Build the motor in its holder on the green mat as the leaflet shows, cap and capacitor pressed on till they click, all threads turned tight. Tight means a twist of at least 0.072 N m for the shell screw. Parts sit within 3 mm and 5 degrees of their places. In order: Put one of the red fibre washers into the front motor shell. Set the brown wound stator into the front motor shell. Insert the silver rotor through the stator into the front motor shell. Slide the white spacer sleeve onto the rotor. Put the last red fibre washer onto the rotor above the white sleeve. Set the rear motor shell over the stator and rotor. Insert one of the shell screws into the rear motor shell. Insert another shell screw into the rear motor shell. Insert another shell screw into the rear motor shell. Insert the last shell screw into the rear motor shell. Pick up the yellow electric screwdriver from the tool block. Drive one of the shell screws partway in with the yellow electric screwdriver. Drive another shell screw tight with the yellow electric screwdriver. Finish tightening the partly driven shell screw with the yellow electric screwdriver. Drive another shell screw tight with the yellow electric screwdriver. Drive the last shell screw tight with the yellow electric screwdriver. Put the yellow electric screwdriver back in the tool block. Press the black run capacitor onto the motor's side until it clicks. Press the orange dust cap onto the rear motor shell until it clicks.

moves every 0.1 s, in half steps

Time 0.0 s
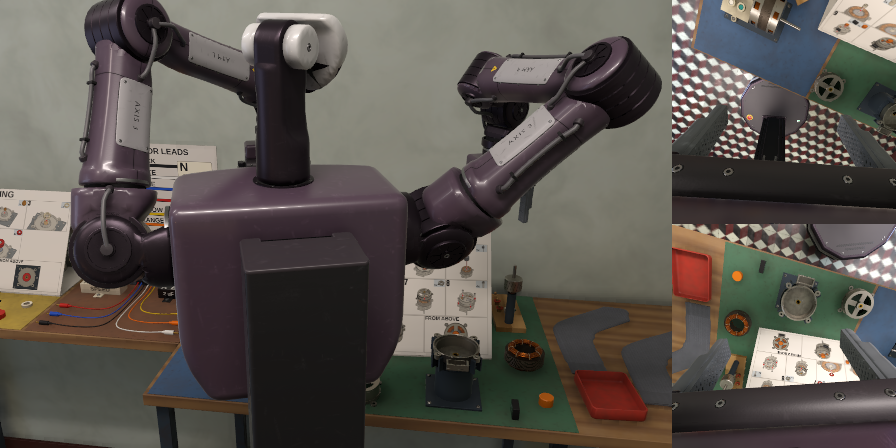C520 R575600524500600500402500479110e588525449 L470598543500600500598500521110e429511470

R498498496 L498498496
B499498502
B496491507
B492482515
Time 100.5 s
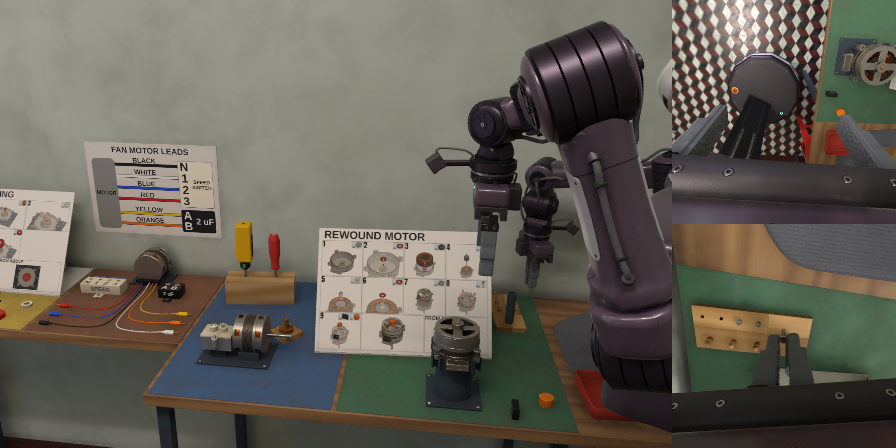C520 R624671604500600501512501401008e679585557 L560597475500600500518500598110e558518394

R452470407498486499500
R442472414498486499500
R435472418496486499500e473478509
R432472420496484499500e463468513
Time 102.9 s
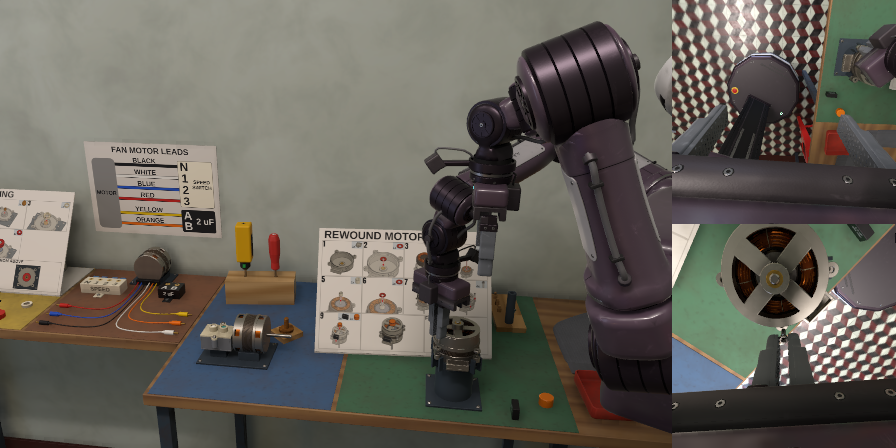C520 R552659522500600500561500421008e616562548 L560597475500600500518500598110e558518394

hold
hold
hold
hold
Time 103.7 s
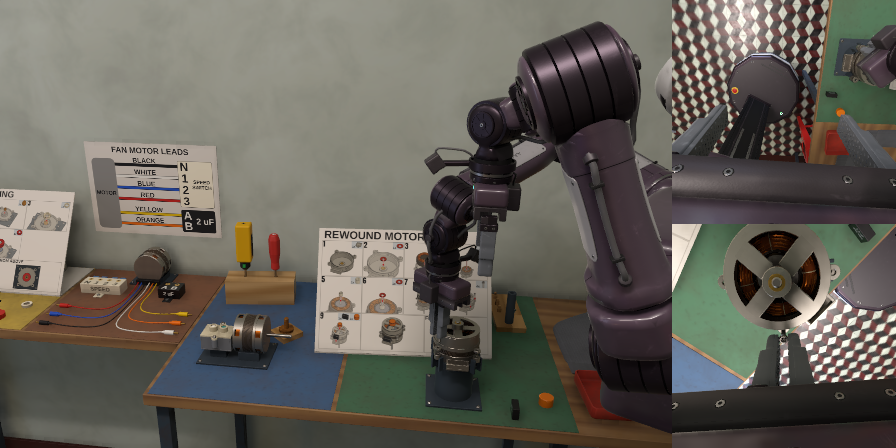C520 R553659523500600500561500421008e616562549 L560597475500600500518500598110e558518394

hold
R501500498
R499504498
R499510498
R501510498e493502496
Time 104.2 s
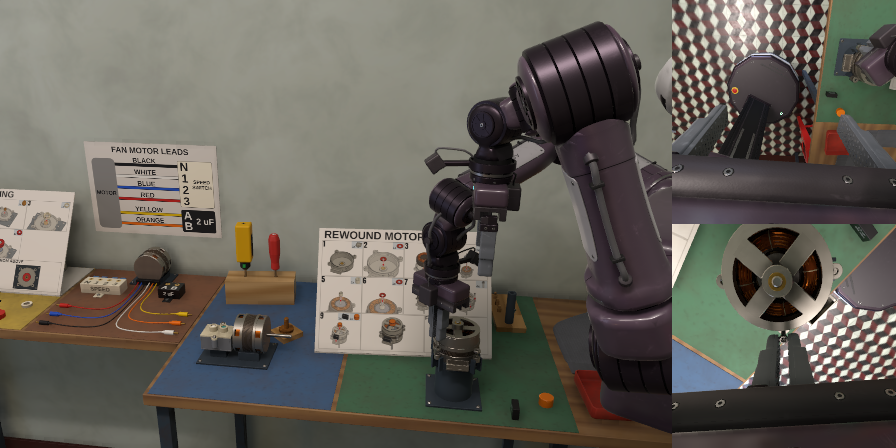C520 R552661523500600500561500421008e616563549 L559597475500600500518500598110e558518394

R501510498e493500496
R501508498
R501510498
R501510498
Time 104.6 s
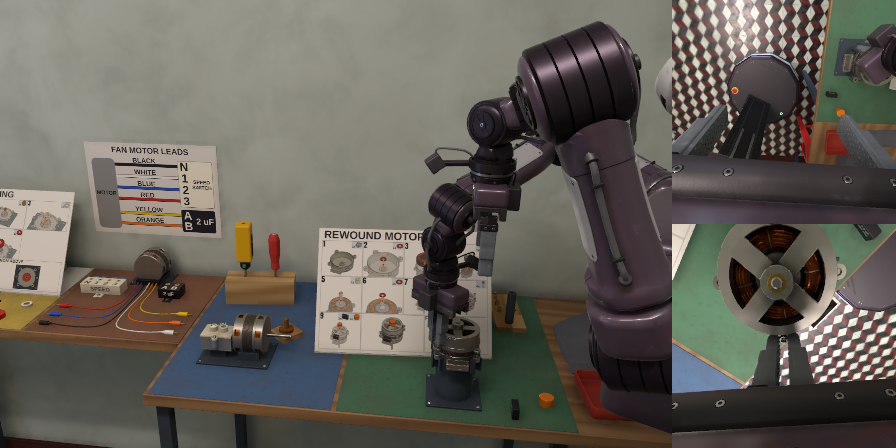C520 R552664523500600500561500421008e615563548 L560597475500600500518500598110e558518394

R502510499
R502510499
R502510499
R501508498
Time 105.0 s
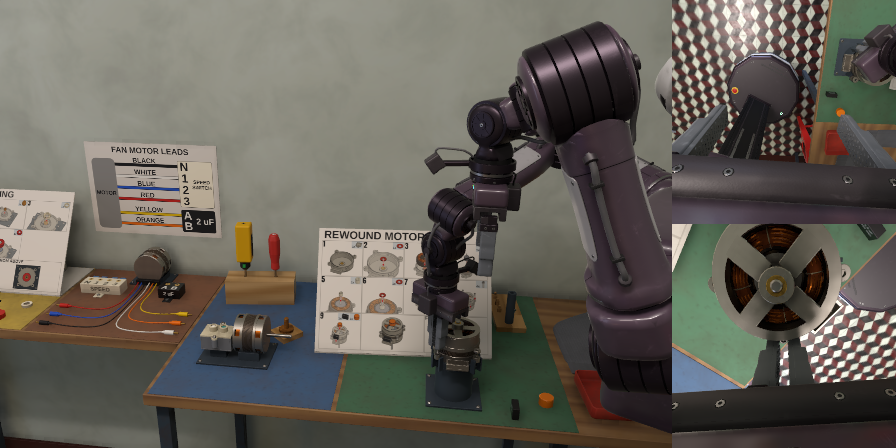C520 R552666523500600500561500421008e614565549 L559597475500600500518500598110e558518394

R501504498
R501500498500500500507
hold
hold
hold
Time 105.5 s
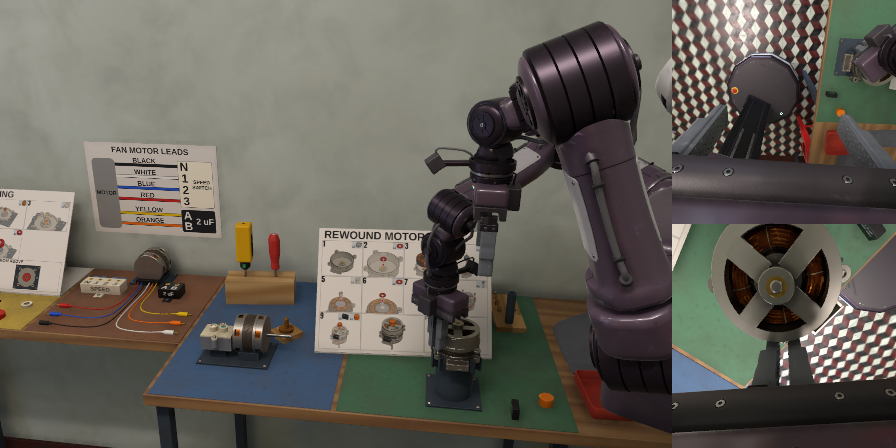C520 R552666523500600500561500421013e614565549 L560597475500600500518500598110e558518394

hold
hold
hold
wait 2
R501496498
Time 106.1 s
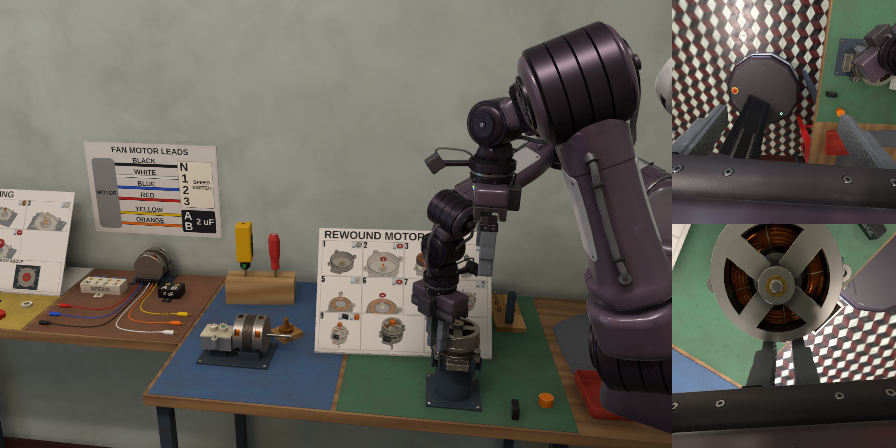C520 R552666523500600500561500421015e614565549 L560597475500600500518500598110e558518394

R501474498
R502448501
R507428504
R519418513500502500500e535460501
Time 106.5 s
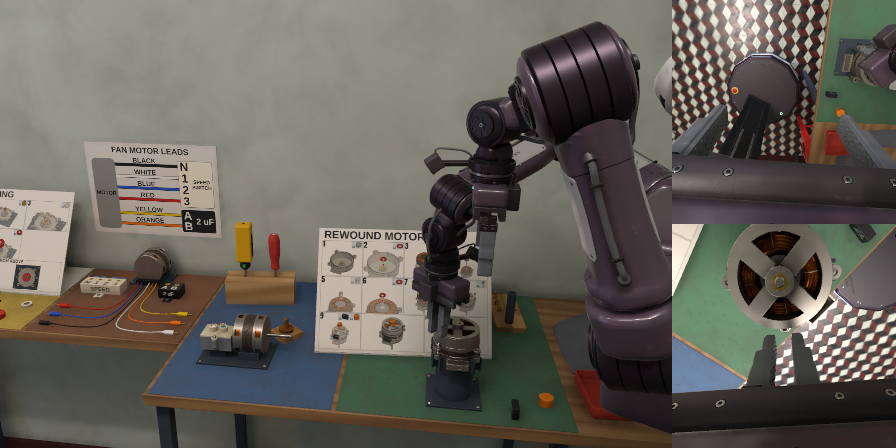C520 R553656523500600500561500421015e617561549 L559597475500600500518500598110e558518394

R544440537500504500500e557470513
R566474561500506500503e577494529
R578504573500506500500e581512532
R577520574500506500500e580518527
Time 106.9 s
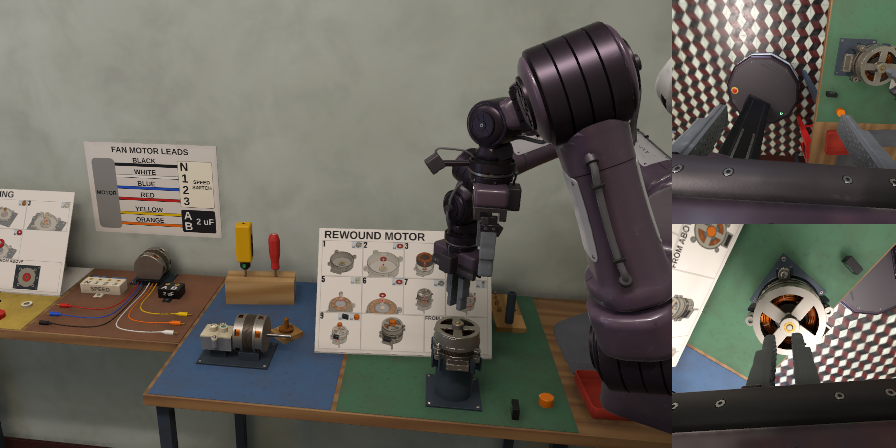C520 R565649535500600500558500419015e634558554 L560597475500600500518500598110e558518394

R576528572501506498500
R575530568501506498500
R575532568500508500500
R575532570500508500500
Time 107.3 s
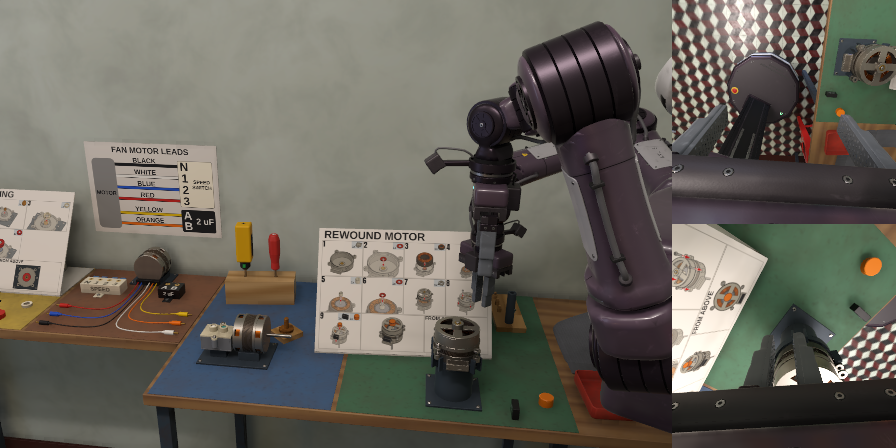C520 R582656551500600499554500416018e652565558 L560597475500600500518500598110e558518394

R575530570502506501500e568526502
R575530570502506499500
R575530570502506499500
R575532570500506500500e559548495
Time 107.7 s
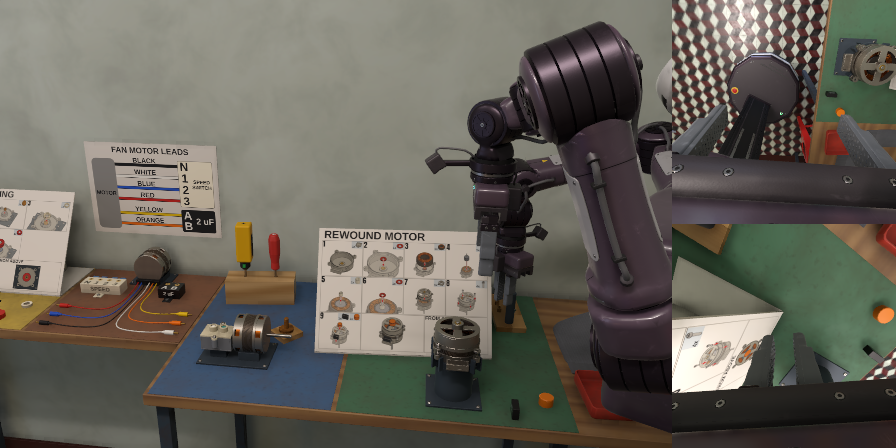C520 R598664568500600500550500413018e668572558 L560597475500600500518500598110e558518394

R575530570500506500500e558554493
R577530570502508499500
R574532573502508499500
R567532576502506501500
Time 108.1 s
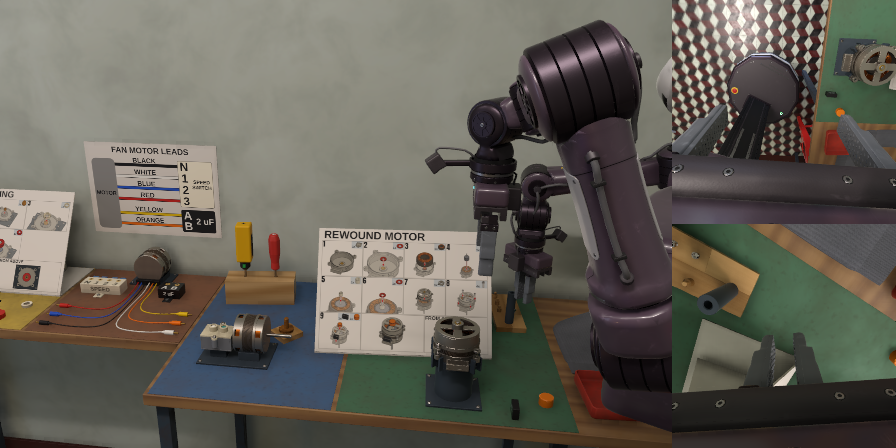C520 R615671584500600500545500411018e680582556 L560597475500600500518500598110e557518394

R555530581502506501500
R542528590500506500500e476510512
R520528596500506500500e447504521
R499528597502506499500e421494526
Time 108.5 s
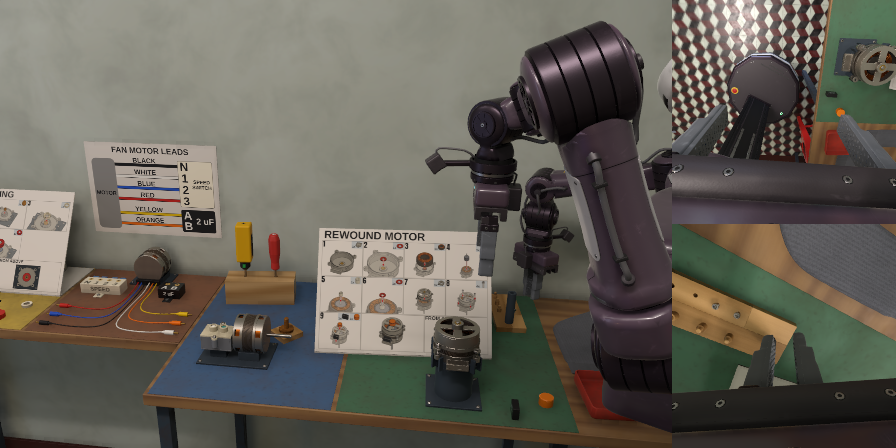C520 R625678604500600499541499409018e676584558 L560597475500600500518500598110e558518394

R481526594e398506527
R474530582502504501500
R477536554
R486534529
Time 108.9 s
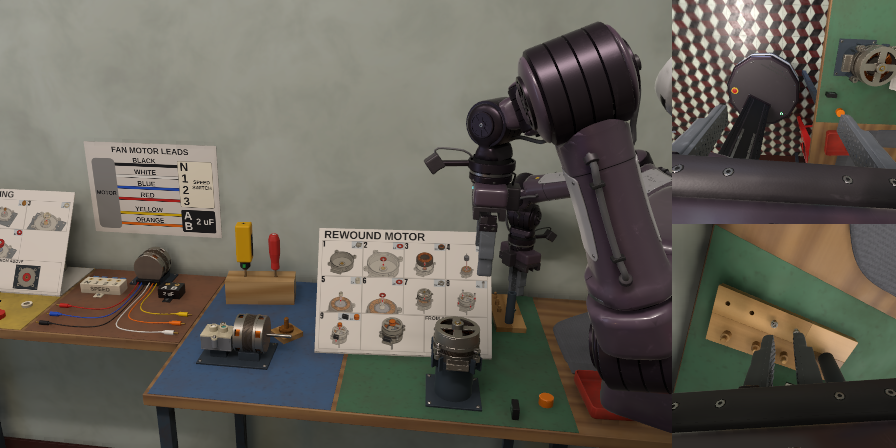C520 R621686622500600499539499408018e655587562 L559597475500600500518500598110e558518394

R495520509
R498504499
hold
hold
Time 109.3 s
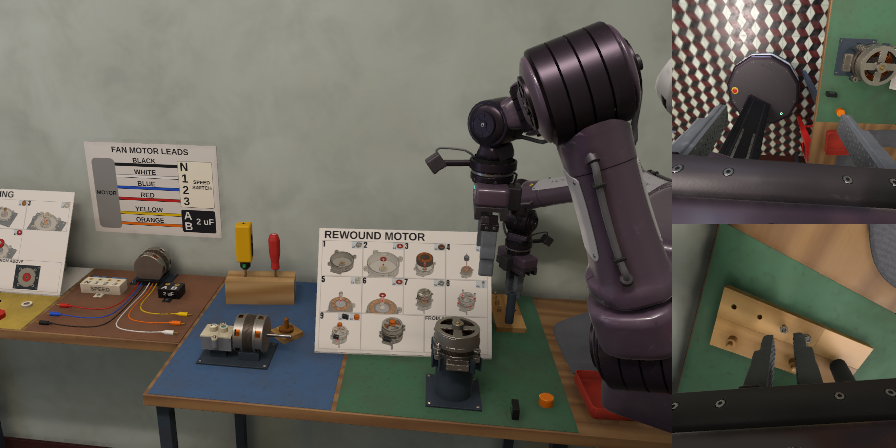C520 R620689624500600500539500408018e652589562 L560597475500600500518500598110e558518394

hold
hold
hold
R500496494
